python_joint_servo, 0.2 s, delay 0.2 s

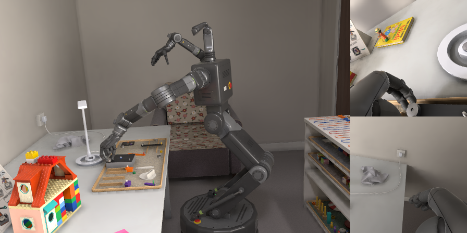R joints 105 61 -63 102 -82 83 -133, 461 -225 478, -5 41 -91, 99 12 0, 96, tips 15 -12 123, 21 106 124, 4 106 125, -13 107 122, -28 104 102. L joints 63 84 -89 96 41 -53 90, 410 577 56, 0 -1 -100, -61 -79 0, 17, tips 15 -31 124, 24 -64 125, 6 -62 126, -10 -43 55, -22 -42 51. Torso joints 285. Base. Camera -648 1992 696, 41 -88 -24, -91 -40 -7
right.servo_j([1.836, 1.065, -1.098, 1.785, -1.428, 1.444, -2.317])
right.gripper.move(0.096)
right.move_thumb(0.015, -0.012, 0.123)
right.move_index(0.021, 0.106, 0.124)
right.move_middle(0.004, 0.106, 0.125)
right.move_ring(-0.013, 0.107, 0.122)
right.move_little(-0.028, 0.104, 0.102)
left.servo_j([1.103, 1.468, -1.560, 1.678, 0.708, -0.931, 1.567])
left.gripper.move(0.017)
left.move_thumb(0.015, -0.031, 0.124)
left.move_index(0.024, -0.064, 0.125)
left.move_middle(0.006, -0.062, 0.126)
left.move_ring(-0.010, -0.043, 0.055)
left.move_little(-0.022, -0.042, 0.051)
torso.move(0.285)
base.move(0.000, 0.000, 0.000)

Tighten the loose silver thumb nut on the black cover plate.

right.servo_j([1.836, 1.067, -1.097, 1.785, -1.427, 1.444, -2.318])
left.servo_j([1.081, 1.526, -1.564, 1.661, 0.777, -0.679, 1.251])
left.gripper.move(0.002)
left.move_thumb(0.015, -0.046, 0.119)
left.move_index(0.022, -0.054, 0.122)
left.move_middle(0.006, -0.053, 0.122)
left.move_little(-0.021, -0.041, 0.052)
